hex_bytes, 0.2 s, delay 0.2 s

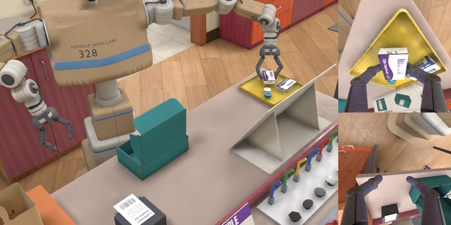R -439 930 1097, 34 94 -4, 70 -22 68, 54, tips 0 -36 146, 0 35 147. L 420 1009 1609, -3 92 -39, 100 0 -8, 46, tips 0 30 145, 0 -32 146. Base. Camera 1846, -3 60 80, 100 5 0

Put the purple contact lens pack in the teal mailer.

8008008008008008009188008008008008008008057FE800800800800C05800800800800800800800800800
